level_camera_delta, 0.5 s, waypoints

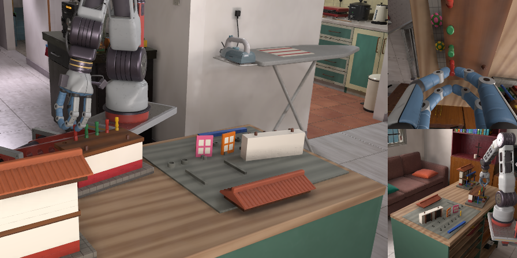R -316 441 1223, -17 97 -17, 70 0 -72, 5, tips 19 -11 147, 18 11 146, -18 5 144, -18 -7 144. Base. Camera 603, 2 34 94, 100 -5 0

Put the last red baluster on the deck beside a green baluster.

R500507500500500500495t500506498i500493498m500497499r500503499 B500500500
